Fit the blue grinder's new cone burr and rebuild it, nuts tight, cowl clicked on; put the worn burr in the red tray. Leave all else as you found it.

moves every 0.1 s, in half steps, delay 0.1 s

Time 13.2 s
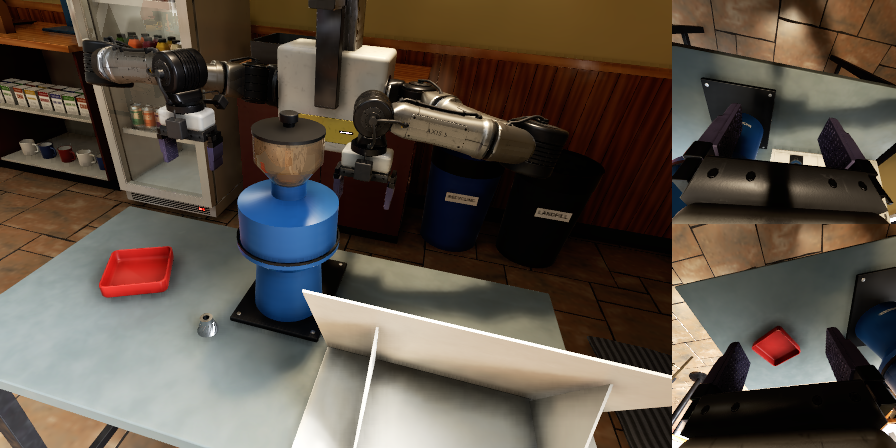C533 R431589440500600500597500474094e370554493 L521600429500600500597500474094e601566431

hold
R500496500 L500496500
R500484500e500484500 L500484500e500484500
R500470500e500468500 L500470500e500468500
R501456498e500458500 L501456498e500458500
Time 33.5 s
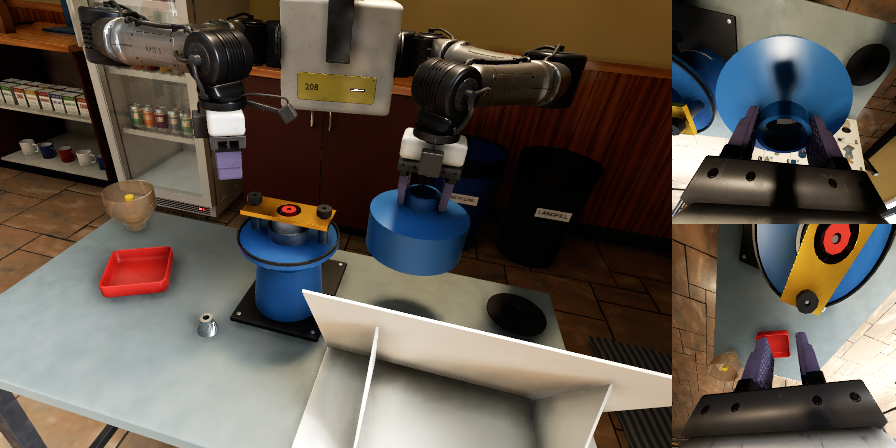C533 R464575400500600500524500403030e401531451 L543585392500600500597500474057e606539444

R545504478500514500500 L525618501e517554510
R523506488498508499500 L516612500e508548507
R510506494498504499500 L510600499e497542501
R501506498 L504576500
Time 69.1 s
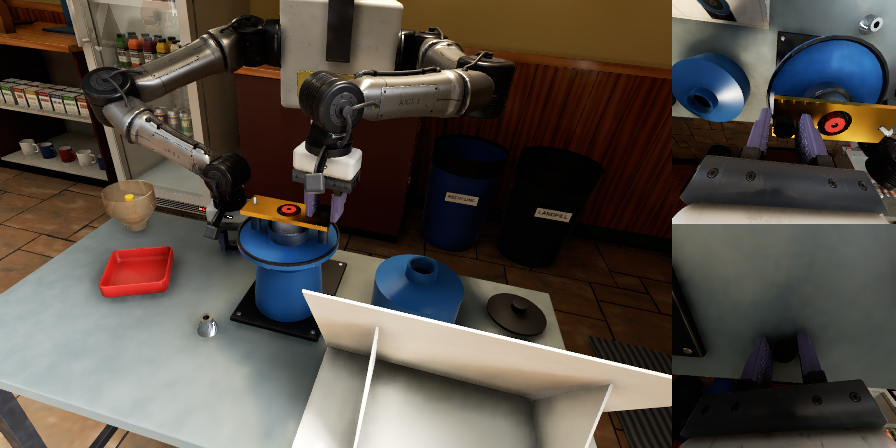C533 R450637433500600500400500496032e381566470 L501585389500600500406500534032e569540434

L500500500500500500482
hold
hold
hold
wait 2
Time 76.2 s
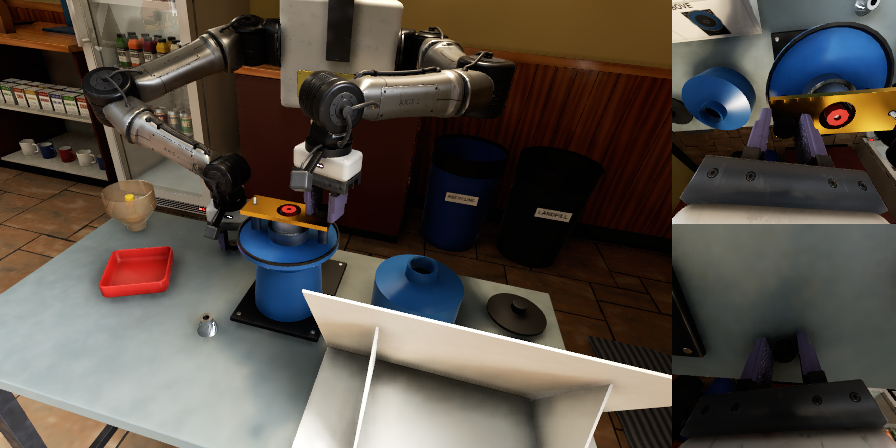C533 R450637433500600500400500496032e381566470 L501585389500600501421500561025e569540434

L501500498500508500500
L501500498500474500500
L501500498498444499500
L501500498498416499500e502492501
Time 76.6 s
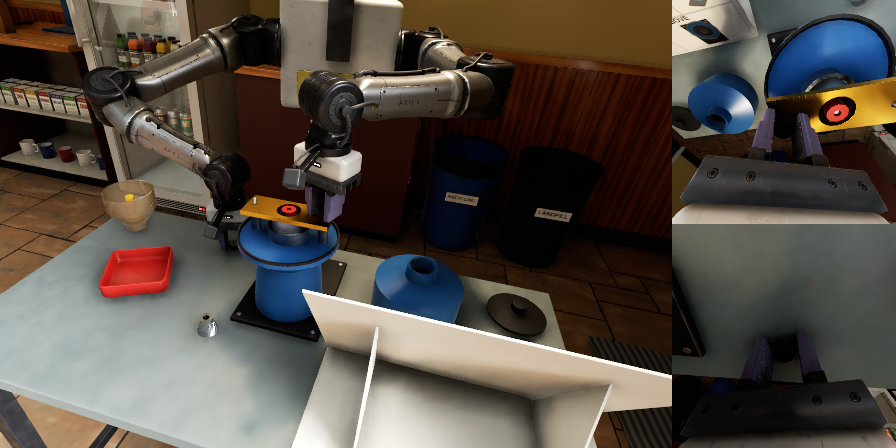C533 R450637433500600500400500496032e381566470 L501585389500600500412500548025e569540434

L501500498500398500500
L501500498500392500500
L501500498500390500500
L501500498500388500500e498494499
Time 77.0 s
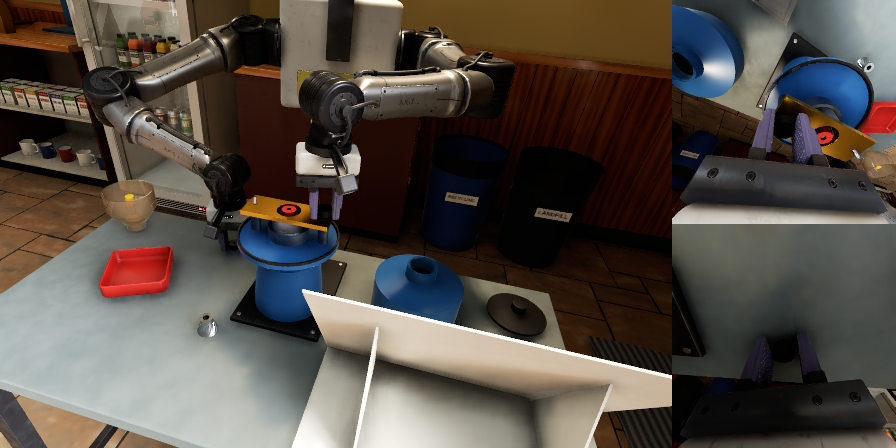C533 R450637433500600500400500496032e381566470 L501585389500600500404500472025e569540434

L501500498500388500500
L501500498500388500500
L501500498500388500500
L501500498500388500500e502498501
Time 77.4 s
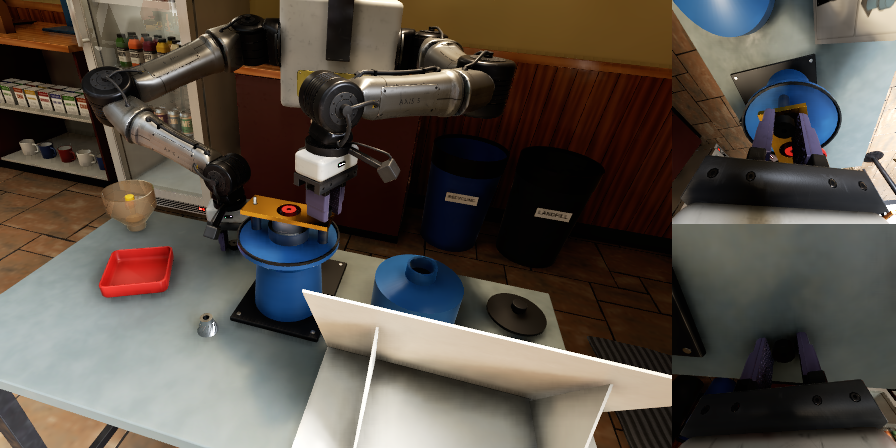C533 R450637433500600500400500496032e381566470 L501584389500600500456500410025e569540434

L501500498500388500500
L501500498500388500500e502496501
L501500498500388500500
L501500498500388500500
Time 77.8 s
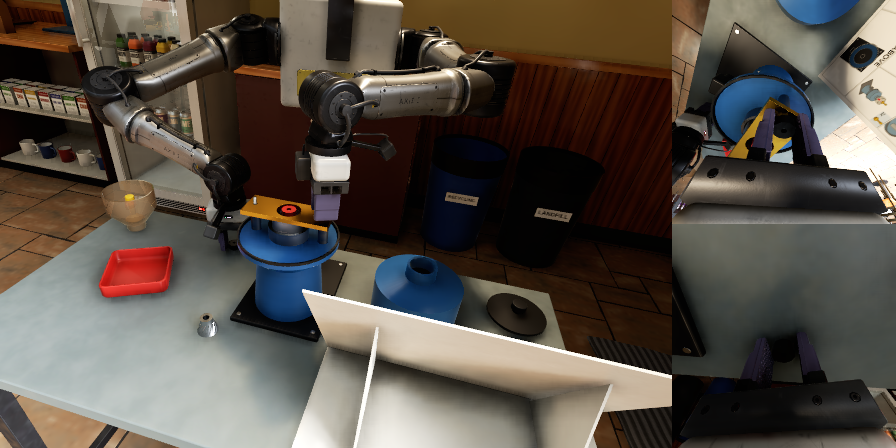C533 R450637433500600500400500496032e381565470 L501584389500600500537500407025e569539434

L501500498500388500500e502498501
Re500504500 L501500498500388500500
L501500498500388500500e502496501
L501500498500388500500
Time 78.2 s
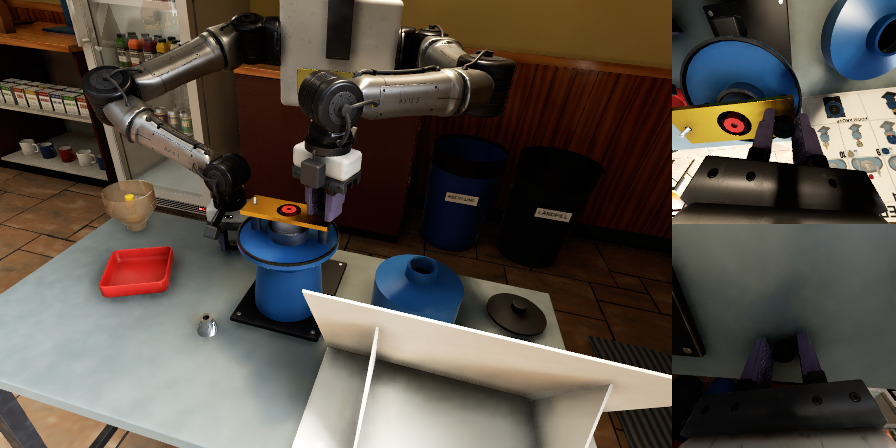C533 R450637433500600500400500496032e381566470 L501584389500600500594500465025e569539434

L501500498500390500500e499492502
L501500498500390500500
L501500498500388500500
L501500498499386502500e504494500
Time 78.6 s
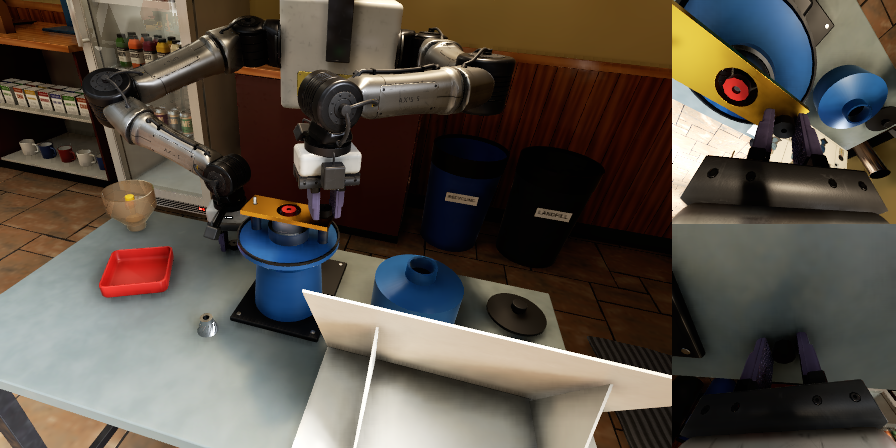C533 R450637433500600500400500495032e381566470 L501584389501600500589499546025e568538434

L501500498499388502500
L501500498499388502500
L501500498499392502510e502498501
L501500498499406502508
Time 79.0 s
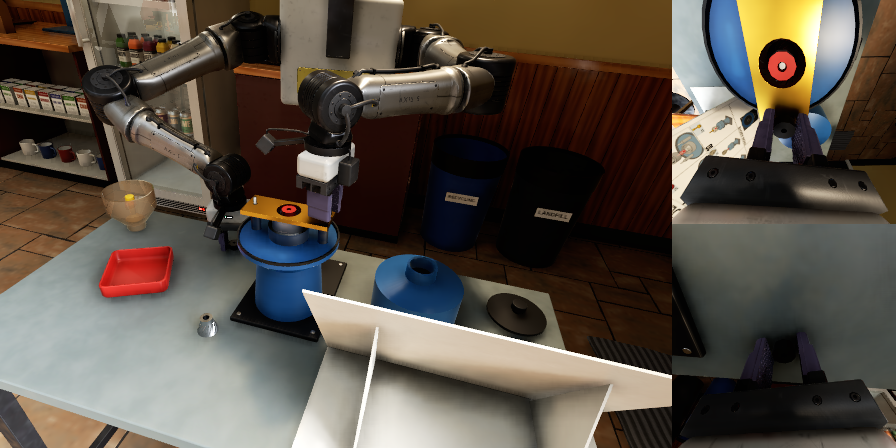C533 R450637433500600500400500496032e381566470 L501584389500600500527499596025e568537434

L501500498499428502500
L501500498499460502500
L500500500500486500500
hold
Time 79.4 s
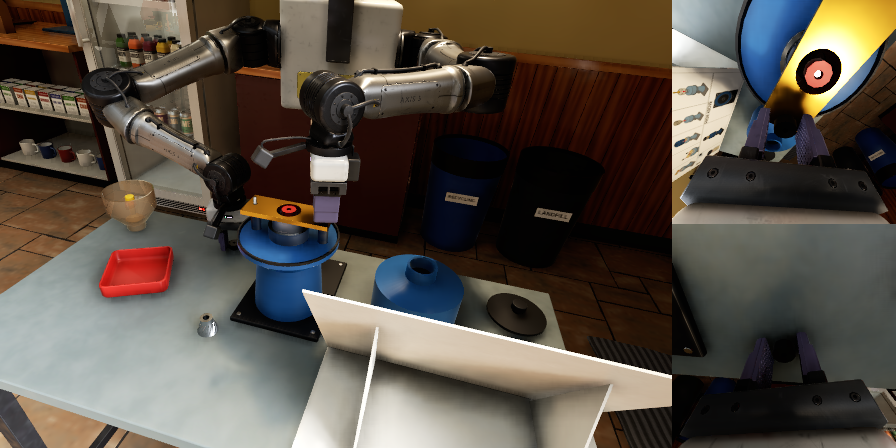C533 R450637433500600500400500496032e381566470 L501584388500600500492500600033e569537434

hold
hold
hold
L500500500500528500500
L500500500500560500500
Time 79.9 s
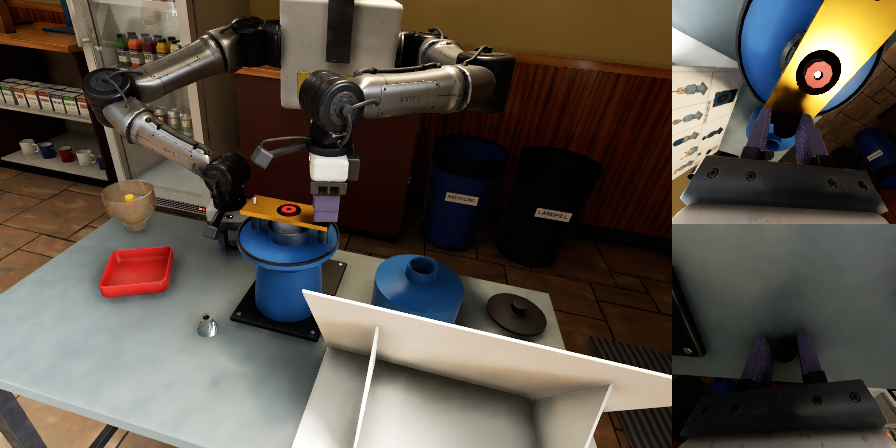C533 R450637433500600500400500496032e381566470 L501584388500600500495500600033e569538434

L500500500500584500500e500498500
L500500500500602500500
L500500500500610500500
L500502500500612500500e502500501
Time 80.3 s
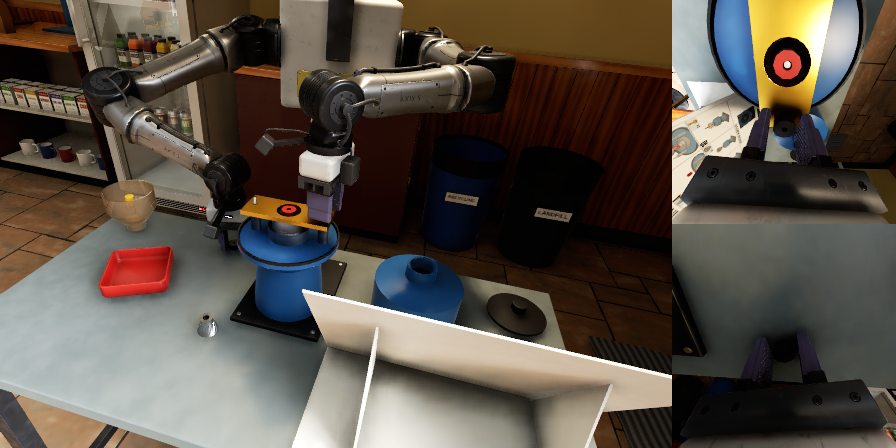C533 R450637433500600500400500496032e381566470 L501584388500600500558500582033e569538434

L500500500500612500500
L500500500500612500500
L500500500500610500500
L500500500500612500500e502498501
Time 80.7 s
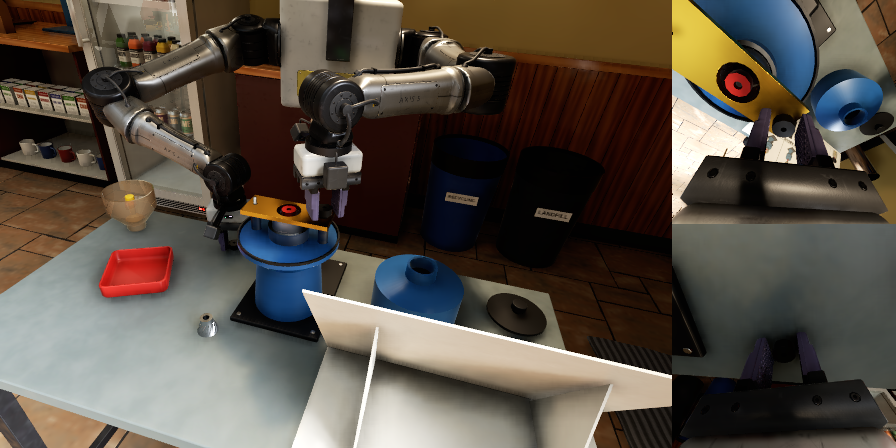C533 R450637433500600500400500496032e381566470 L501584388500600500599500512033e569539434

L500500500500612500500
L500500500500612500500
L500500500500612500500
L500500500500612500500e502496501
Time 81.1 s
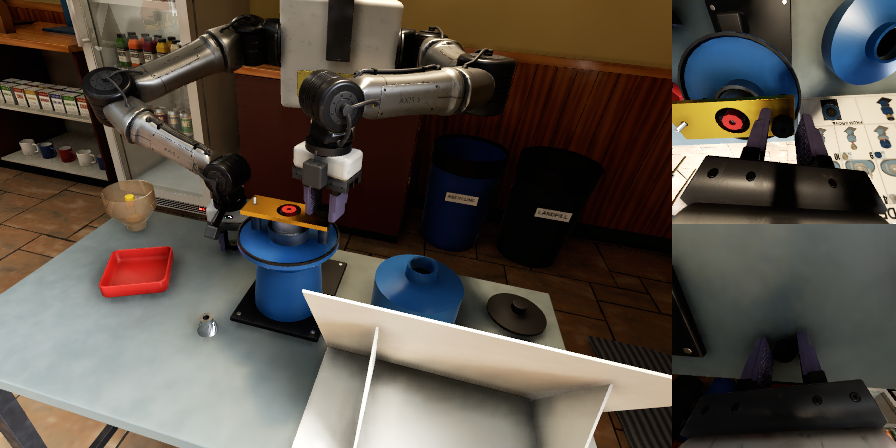C533 R450637433500600500400500495032e381566470 L501584389500600500576500435033e569539434

L500500500500612500500
L500498500500610500500
L500500500500612500500
L500500500500612500500e502500501
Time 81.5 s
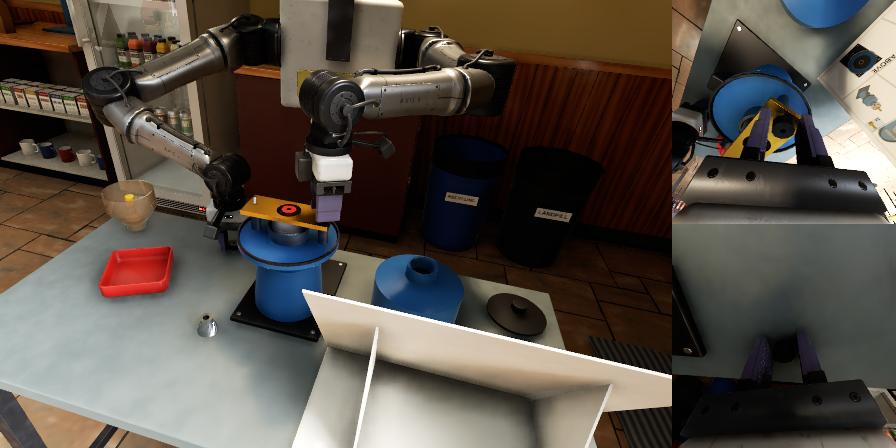C533 R450637433500600500400500496032e381566470 L501584389500600500503500400033e569539434

L500500500500612500500
R500500500 L500500500500612500500
Re498500499 L500502500500612500500e500498500
L500500500500610500500
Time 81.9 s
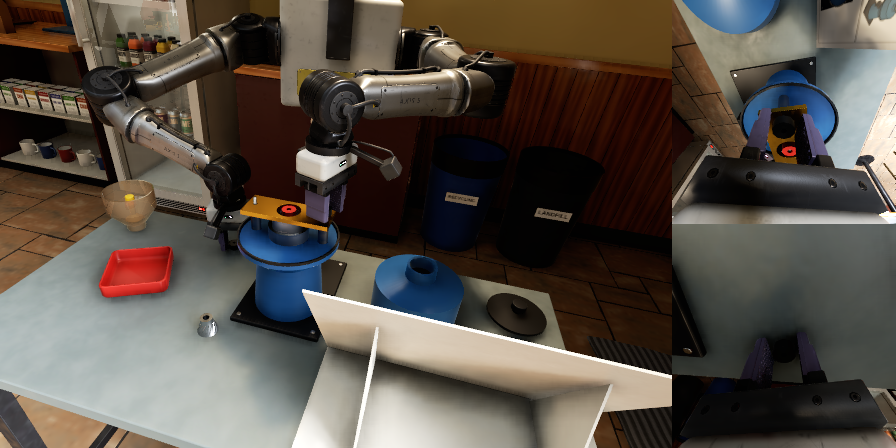C533 R450637433500600500400500495032e381566470 L501584389500600500428500431033e569539434

L500498500500610500500
L500500500500612500500
L500500500500612500500e502500501
L500500500499608502482
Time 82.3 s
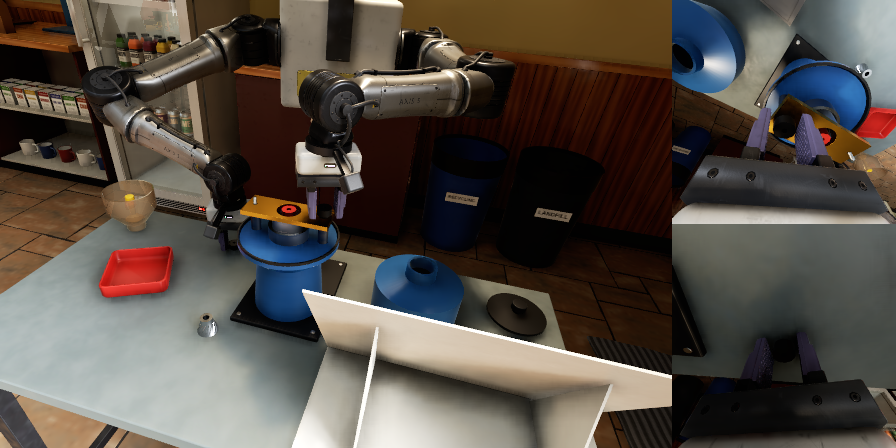C533 R450637433500600500400500496032e381565470 L501584388500600500400500507033e569540434

L500500500499594502500
Re498500499 L500502500500572500500e500498500
L500500500500540500500
L503500499500510500500
